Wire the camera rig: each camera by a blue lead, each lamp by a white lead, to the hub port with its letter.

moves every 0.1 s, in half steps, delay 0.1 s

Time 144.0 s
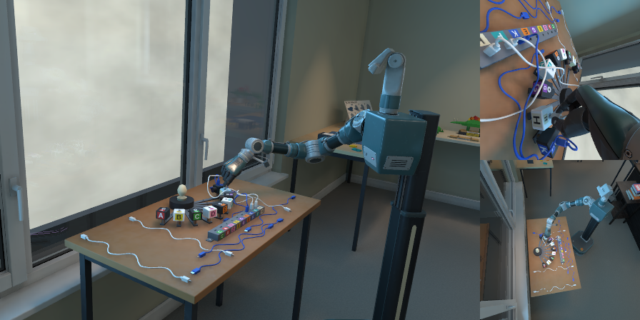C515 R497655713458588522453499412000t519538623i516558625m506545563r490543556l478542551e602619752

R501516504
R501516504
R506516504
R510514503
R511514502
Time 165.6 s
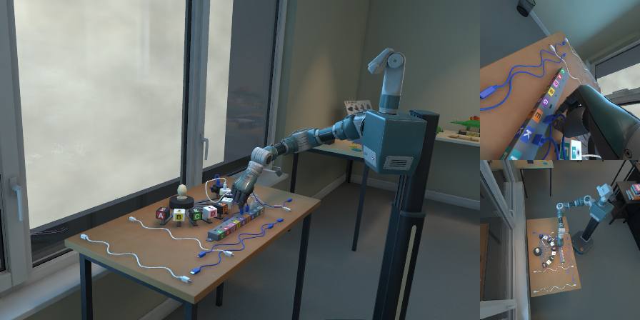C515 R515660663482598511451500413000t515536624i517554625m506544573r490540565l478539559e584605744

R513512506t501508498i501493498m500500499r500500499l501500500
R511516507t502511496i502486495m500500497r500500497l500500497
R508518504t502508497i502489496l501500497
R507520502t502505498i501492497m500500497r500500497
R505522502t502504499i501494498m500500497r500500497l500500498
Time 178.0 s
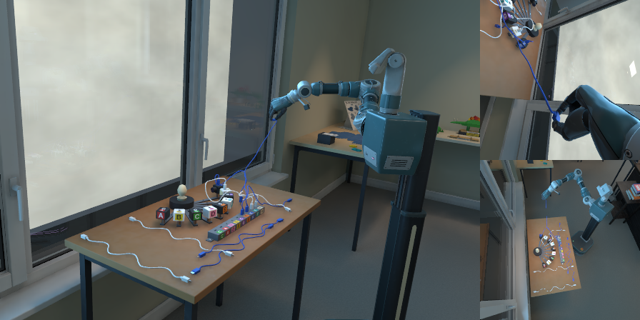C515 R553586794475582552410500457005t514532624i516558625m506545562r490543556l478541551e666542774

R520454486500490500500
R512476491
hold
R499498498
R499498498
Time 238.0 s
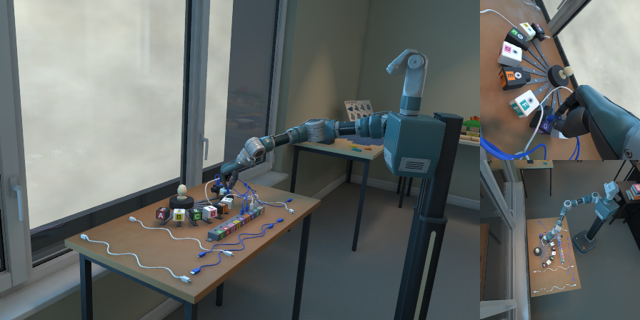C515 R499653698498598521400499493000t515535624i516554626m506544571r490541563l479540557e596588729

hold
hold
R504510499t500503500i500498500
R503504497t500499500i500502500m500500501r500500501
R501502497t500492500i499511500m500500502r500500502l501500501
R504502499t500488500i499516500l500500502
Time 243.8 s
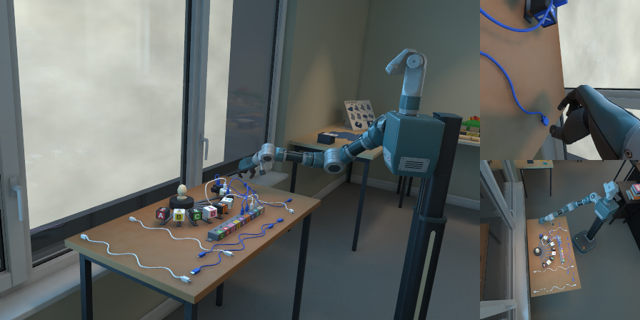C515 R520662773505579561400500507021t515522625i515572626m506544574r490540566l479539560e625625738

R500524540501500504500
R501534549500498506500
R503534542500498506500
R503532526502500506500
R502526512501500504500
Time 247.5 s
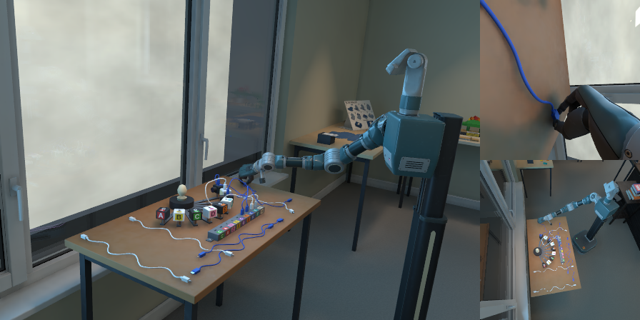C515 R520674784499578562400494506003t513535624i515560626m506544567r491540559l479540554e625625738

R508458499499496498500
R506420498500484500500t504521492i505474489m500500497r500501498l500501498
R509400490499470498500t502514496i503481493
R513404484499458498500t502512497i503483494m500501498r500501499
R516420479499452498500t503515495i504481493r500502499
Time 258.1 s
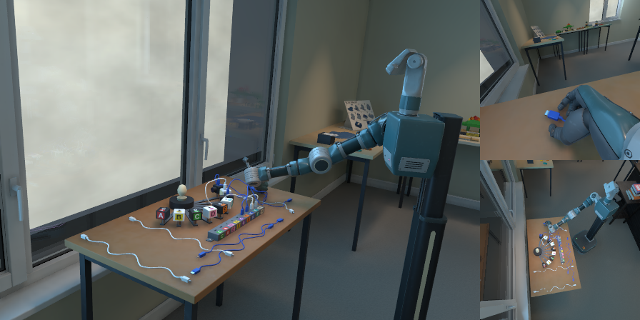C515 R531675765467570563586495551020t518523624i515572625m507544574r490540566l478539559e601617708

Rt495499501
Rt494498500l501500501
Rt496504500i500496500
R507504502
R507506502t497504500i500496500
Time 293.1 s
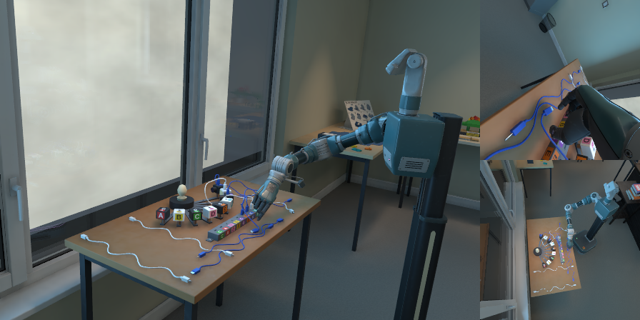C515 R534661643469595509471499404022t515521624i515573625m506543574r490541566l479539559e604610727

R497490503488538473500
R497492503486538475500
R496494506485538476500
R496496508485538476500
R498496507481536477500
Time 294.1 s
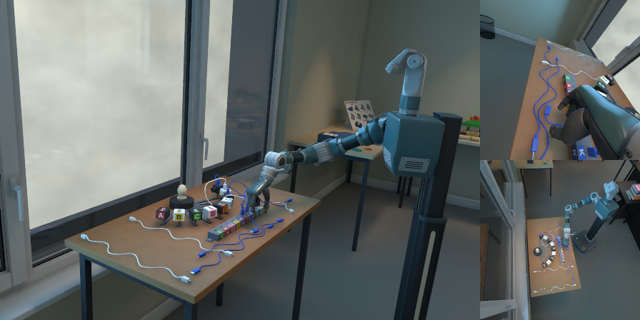C515 R533659647513597481416500445022t515521624i515573625m506543574r490541566l479539559e606614726

R500504511474536486500
R500506513472538489500e528522517
R500508513471538492500
R502510512472536493500
R502512512471536496500
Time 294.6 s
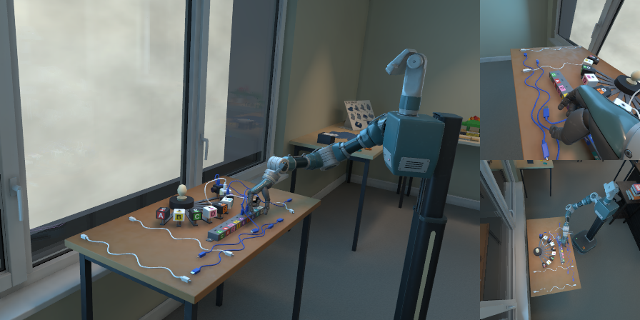C515 R533660649511587452403500476022t515521624i515573625m506543574r490541566l479539559e614621731

R504514509471536498500
R504514509474534499500
R503512507478528500500
R502512506483522500500
R501508502490516502500
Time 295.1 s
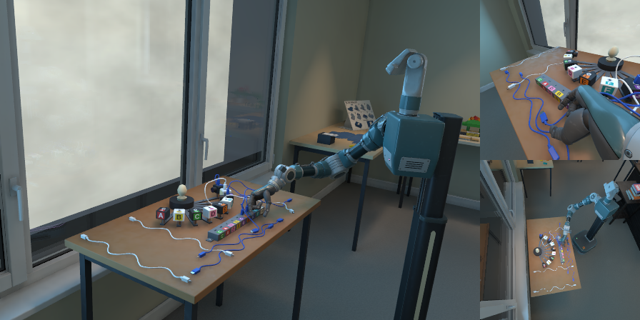C515 R532663652496573432400500505022t515521624i515573625m506543574r490541566l479539559e626631732

R502504499494508502500
hold
hold
hold
R500502489502510499500t500504500i500496500
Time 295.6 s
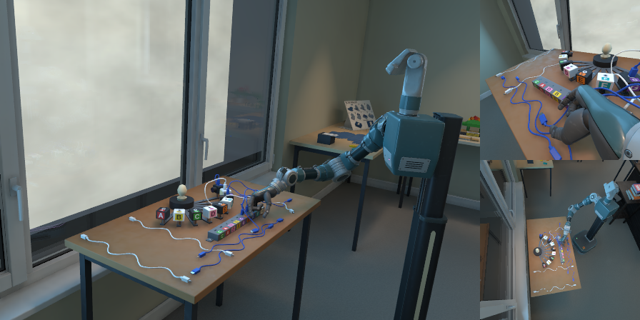C515 R532664652492570429401500511022t515521624i515573625m506543574r490541566l479539559e629634731

R501506480503520501500t500505500i500495500
R503510473501526502500t500501500i500498500
R502510471501530502500t501514497i501487497m500500499r500500499l500501499
R502512471501534504500t500501500i500498500m500501500r500499500l500501500
R502514471503538503500t501511497i501489497m500500499r500500499l500500499
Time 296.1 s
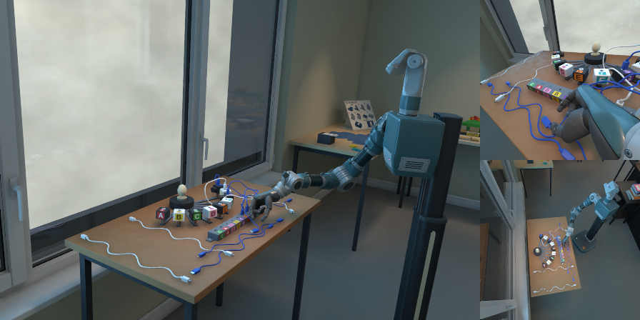C515 R531666647478571433405499531008t515530623i516563624m506543574r490541565l478539559e633641721

R504514475503540503500t499495501i499505501m500500501r500500501l500500501e529534419
R504512477501540504500e519520431
R503512480501540504500e512512440
R504512482503538503500t500497501e502508448
R503512484503534503500e500506453
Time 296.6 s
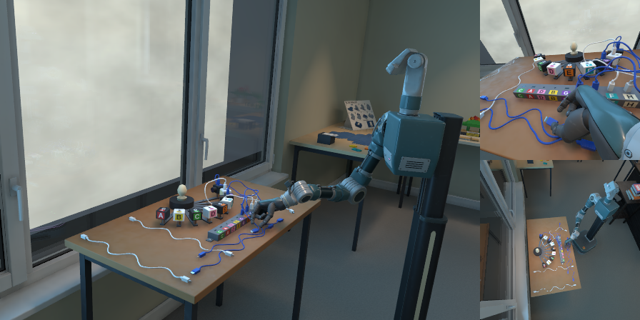C515 R531669642454571446422496562013t515527624i515567625m506543575r490540566l478539560e640649701

R502510489501526504500
R502508493501516502500
R501508497
R502512499
R502516499
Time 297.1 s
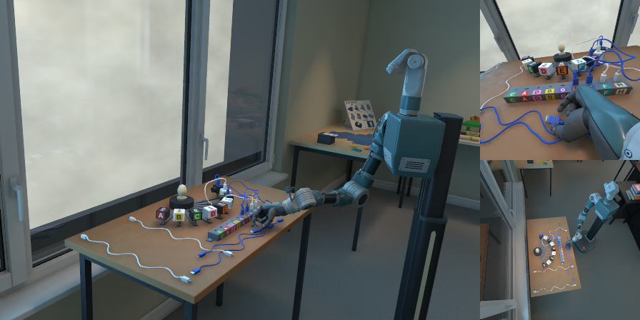C515 R531672641445570455433495574014t515526625i515567625m506543575r490540566l478539560e641650693

R501514497
R501510497
R501510497
hold
Rt497499500
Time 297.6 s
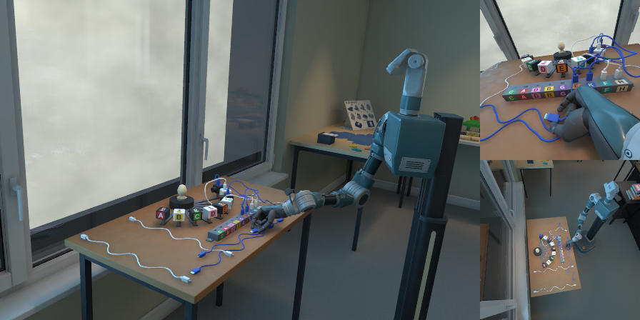C515 R531674641445570455433495574013t517527624i515567625m506543575r490540566l479539560e641650692

Rt496499500l500499500
hold
Rt497504500i500497500
Ri500496500
Rt497505500
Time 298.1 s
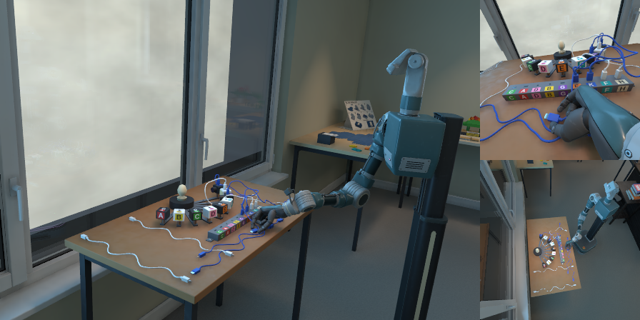C515 R531674641445570454432495574012t518528625i515566625m506543575r490540566l479539560e641650692

R502506499t497505500i500496500
Rt497505500i500496501
Rt497505499i501496500
Rt497502499i501498499
Rt498512496i502489496m500500498r500500498l500501499
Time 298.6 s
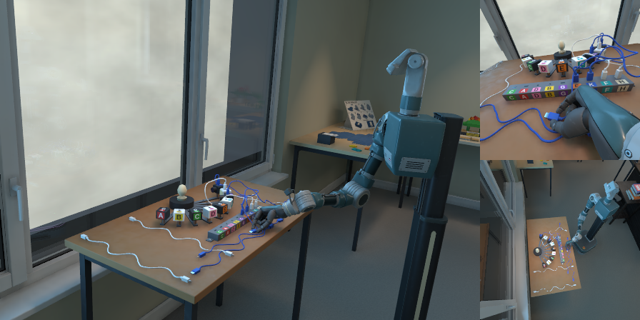C515 R531674640445570455433495574005t518532625i516561626m506543574r490540566l479539559e641650692

Rt499521492i503481492m500500497r500500497l501500497
Rt500527490i504476490m500500497l501500497
Rt499525490m500500497r500500497l501500497
R504506499m500500497r500500497
R504508499m500500497l500500498
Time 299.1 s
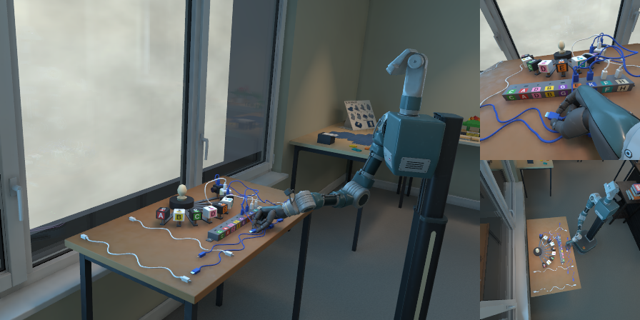C515 R531674640445570455433495574003t519534624i516560625m507544571r490540562l479539556e641650692

Rm500500497r500500497l500500498
R504510499
Rm500500497r500500497l500501498
hold
Rm500500497r499501498l500501498
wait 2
R504486499m500501498r500501499l500501499
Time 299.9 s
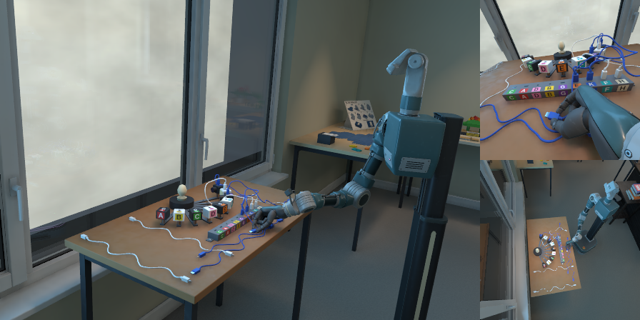C515 R531674640444570455433494574003t519534624i516560625m507544564r490541557l479540552e642650692

R502460499501498497500
R496422500506490493500t500520492i504479491r500501499e467486521
R490400502510482488500t499513496i502486495r500501499l500501500e433468549
R485392506517472483500t499511497i501488496e411452554
R481394507522464479500t500514496i502485495r500501499e408444545
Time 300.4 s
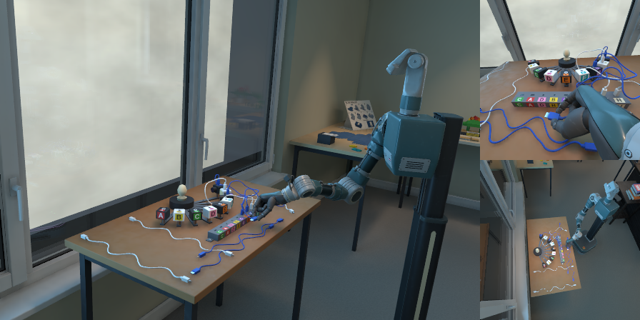C515 R530659641453575454426495567004t517534624i516560625m507545563r490542556l478542551e635647697

R482406504526460479500t501518494i503483494e414440532
R486422503527460481500t501520492i504481492
R491442499528460483500t501518493i503482493
R495456498530460484500t500515495i502485494
R499468496532460488500t500510497i500489496
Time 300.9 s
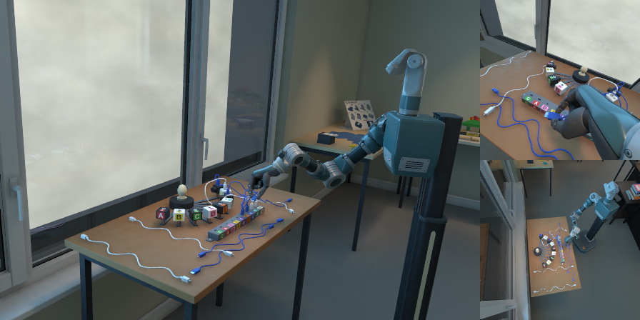C515 R527639642482591464407496536003t518534624i517560625m507545563r490543556l478542551e614633705

R500476494531462491500t500512497i501488496
R502486493531462493500t500511497i501489497
R500492496532462494500
R496496500533462496500i502488496
R492498501533462498500t501510497
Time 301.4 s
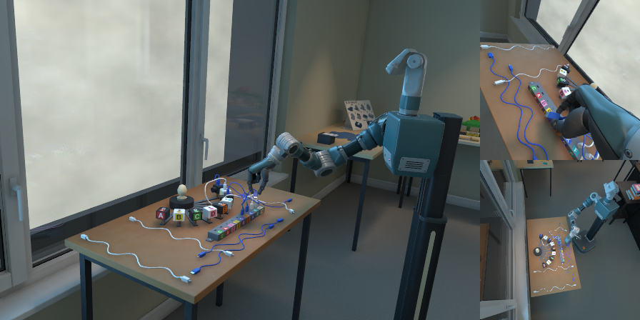C515 R527635643497599489400497501004t518534624i515561626m507545563r490543556l478542551e604621706

R487498505533462503500
R484498508532462505500
R480500514533462507500
R477502517531462508500e485468516
R473506519529462510500
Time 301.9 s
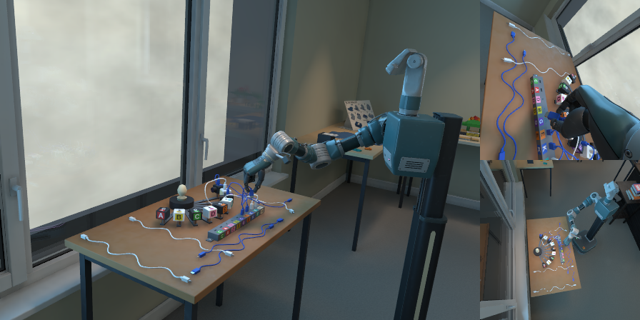C515 R522635646493598518406499466004t519534625i516561625m507545563r490543556l478542551e599613708

R474512521529462515500t500512496i502488496
R479520518530462517500t500515495i503485495
R482526520528462517500t500517494i503483494
R487532516527462520500t500519493i503480492
R492540514525462521500t500517494i502482493e521520528
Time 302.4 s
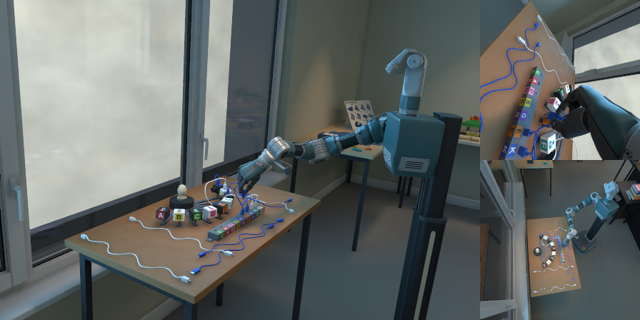C515 R515640653470588536423500436003t518534624i516560625m507545563r490543556l478542551e598609714

R500548511522462524500t500514495i503485494
R503556507520462525500t500511496i502488496
R506558504517466523500t500514495i502485495
R507558502513474519500t500511497i502489497
R506548500507484512500
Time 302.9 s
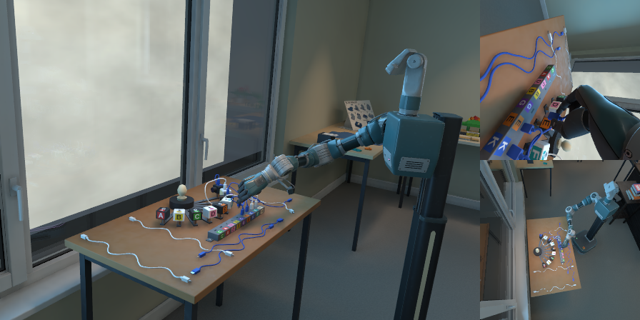C515 R513653655441572537448501415004t518534624i515560625m507545563r490543556l478542551e604615722

R504534499502492506500
R502520499501498502500
hold
hold
hold
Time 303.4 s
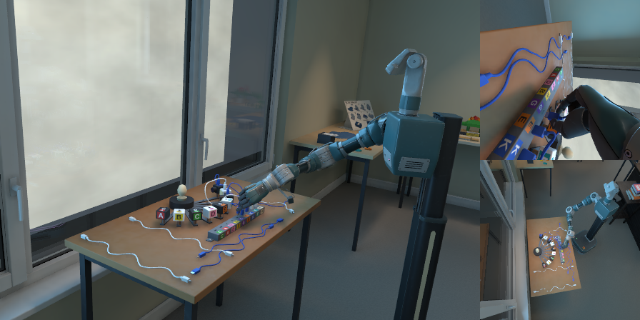C515 R514660655436568535452501412004t518534624i516561626m507545563r490543556l478542551e608619723

R501498497
hold
R500496496
hold
R501498497
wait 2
R504508499499508503500
R505514496495514504500
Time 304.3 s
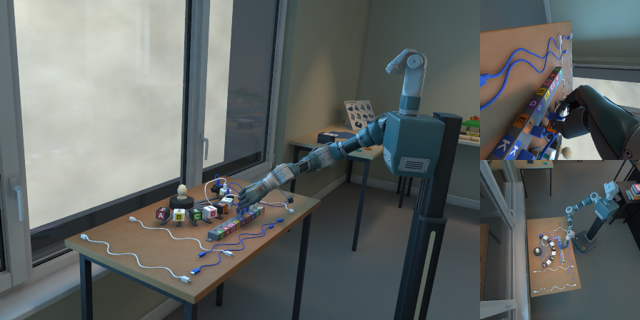C515 R513659655436568535452500412004t518534624i516561626m507545563r490543556l478542551e607618723

R504514494t501512496i502487495
R501506497t501510497i501488496
R498504501
R497504499
R497502497
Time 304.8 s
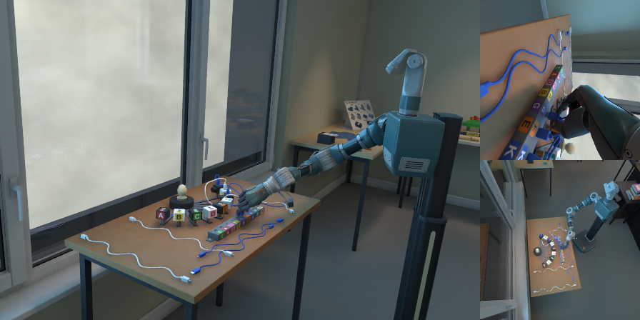C515 R513662655437568537447498415004t519534624i516560625m507545563r490543556l478542551e609622720

R497500499
R496502500
R496502500
R499502498
R503504497t500514495i502487495
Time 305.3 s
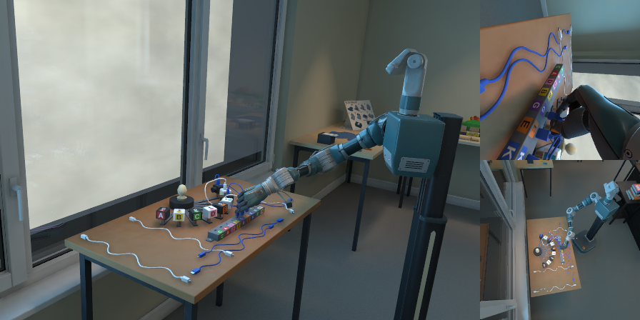C515 R512662655437568537447498415004t519533624i516560625m507545563r490543556l478542551e608622720

R506504498t501516494i503484494
R506504500t501518493i503482493
R504504500t502520493i504479492
R502506499t501522491i504477490
Rt501523491i504476490
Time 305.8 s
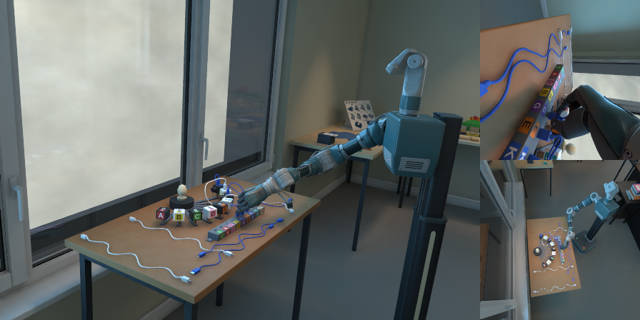C515 R513663655437568537447497415003t519534624i516560625m507545563r490543556l478542551e609622720

Ri501475489
Rt504523491i498474488
hold
Rt506524491i503476489
hold
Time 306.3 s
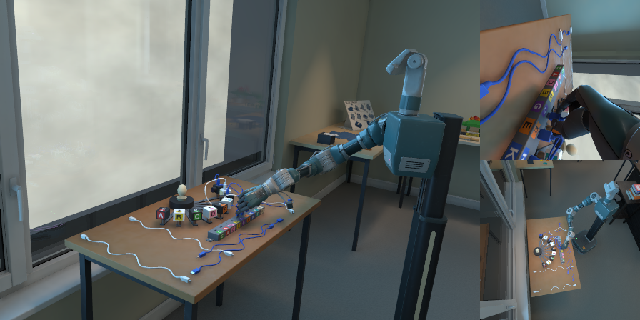C515 R513663655437568537447497415003t517534624i516560625m507545563r490543556l478542551e609622720

hold
hold
R500506500t504528488i505474488
R500508500499502498500t505532485i506470485
R498506501494502489500t505533484i506469484
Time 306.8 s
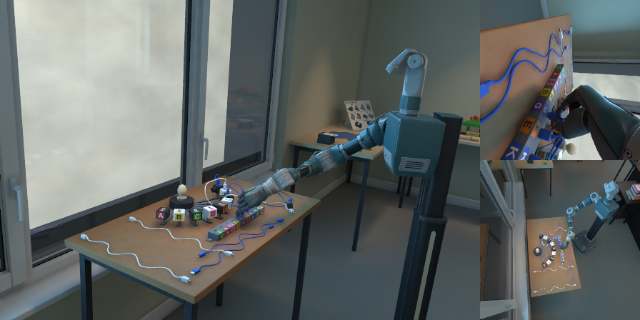C515 R513663655437568537447498415003t518534624i516559625m507545563r490543556l478542551e609622720

R496506501488500479500
R496504501483500472500
R498504501481500471500
R499506503481500473500
R499506503483500472500
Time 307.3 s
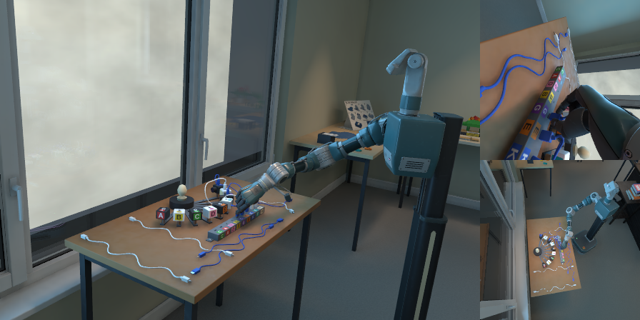C515 R513663655450581529446498416003t518535624i516560625m507545563r490543556l478542551e606617720

R498508501482500470500
R500508500483500472500
R503510501489500483500
R503508501t499533484i506468483e496492500
R504512500
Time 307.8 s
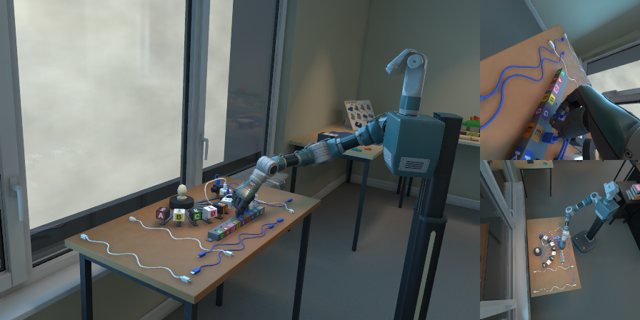C515 R512664655469593517446498416002t522535624i516560625m507545563r490543556l478542551e602613719

R503514503
R501516504
R500518504
R502518506
R505520507
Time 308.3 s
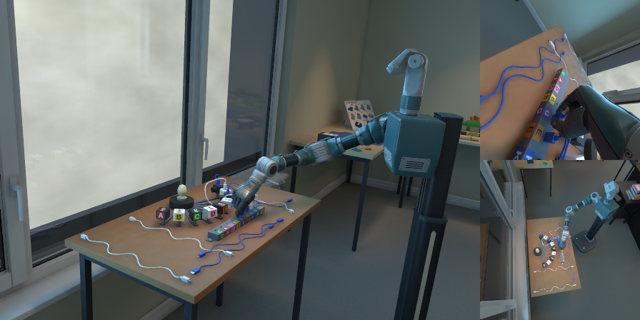C515 R512665655469594516446497416002t519535624i516560625m507545563r490543556l478542551e602612720

R507520506
R506522504501502497500
R505522502
R503522501
R501522502
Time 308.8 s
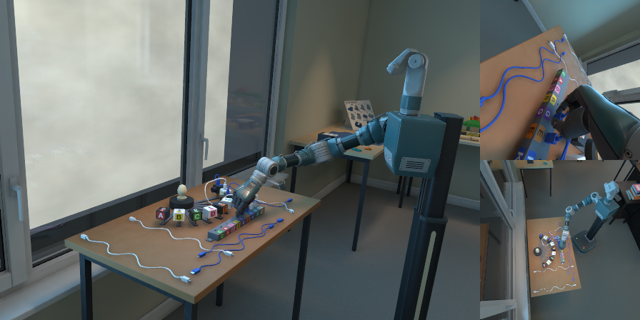C515 R513665655469594516446497416002t517535624i516560625m507545563r490543556l478542551e602612720

R498520505
R498520507
R499520509
R501522508
hold
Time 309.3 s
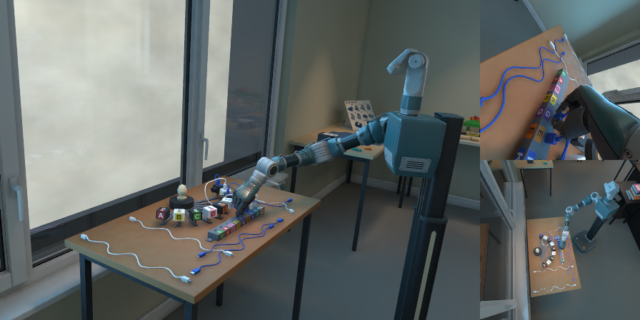C515 R513665655469594516446497416002t517535624i516560625m507545563r490543556l478542551e602612719

R503522507
hold
hold
R500518506501498497500
R498514507501494497500
R498510507502492499500
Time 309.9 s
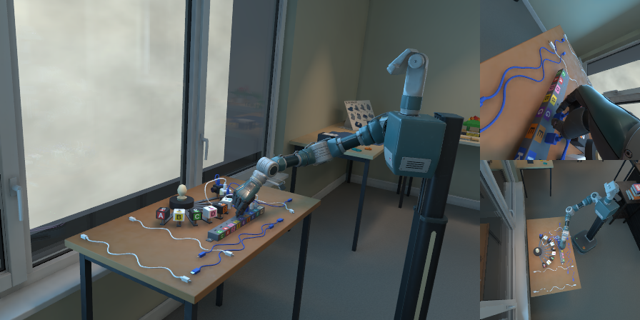C515 R513665655469594516447497415002t517535624i516560625m507545563r490543556l478542551e602612720

R498508505502492499500
R498508505
R500508504502496499500
hold
hold
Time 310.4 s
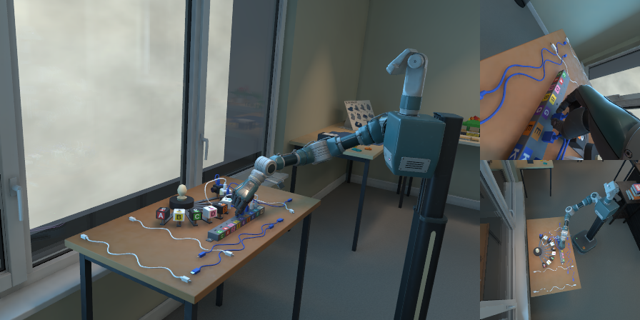C515 R512664655469594514452497413002t518535624i516560625m507545563r490543556l478542551e601611720

R500514504
R500518506
R498520507
R498520507
hold
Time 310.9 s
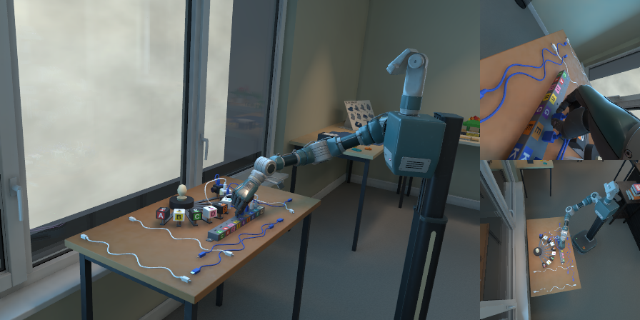C515 R512665656468594514452497412002t518535624i516560625m507545563r490543556l478542551e601611720

R503520507
R505520507
R506520504
hold
R503520503
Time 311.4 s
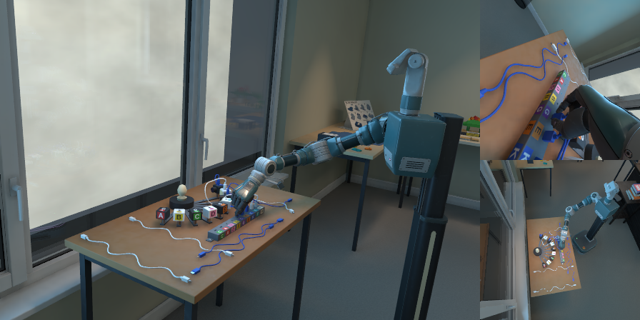C515 R512665656468594514452496412002t518535624i516560625m507545563r490543556l478542551e602612720

R499520503
hold
R498518507
hold
hold
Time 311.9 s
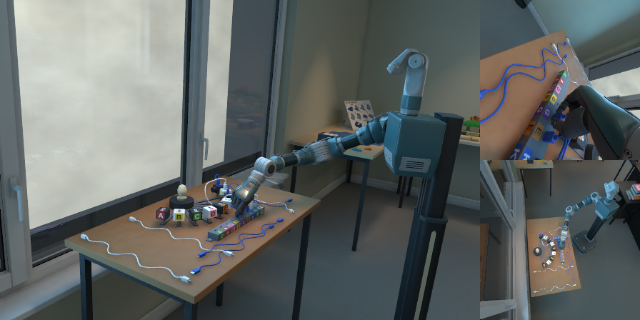C515 R512665655468594514452497412002t518535624i516560625m507545563r490543556l478542551e602612719

R503520507
hold
hold
R500522506t502536481i507464480
R500526506t503538479i508462478
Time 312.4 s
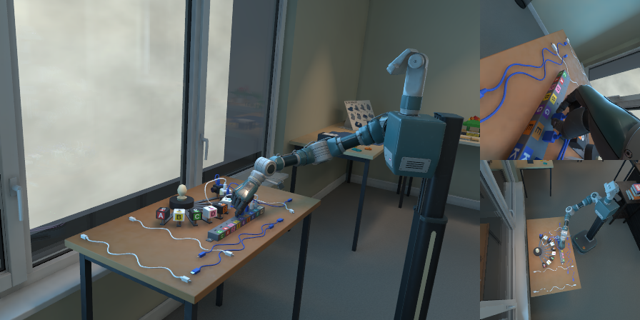C515 R512665656468594514452496412002t518535624i516560625m507545563r490543556l478542551e602612720

R501528508t503539479
Ri508461477
R503518507
R503518507
R505518507
